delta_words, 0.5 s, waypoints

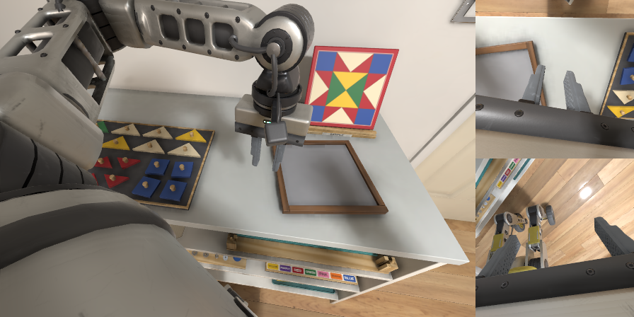R 377 195 -84, 0 100 0, 78 0 -63, 110. L 55 283 253, 0 100 -3, -94 2 35, 29. Base. Head 39 47. Camera 1254, 0 74 68, 100 0 0

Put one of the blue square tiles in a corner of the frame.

R right 0 tipaway 0 L left 186 down 53 away 30 tipnear 3 ccw 15 tipleft 2 B500500500 E500500
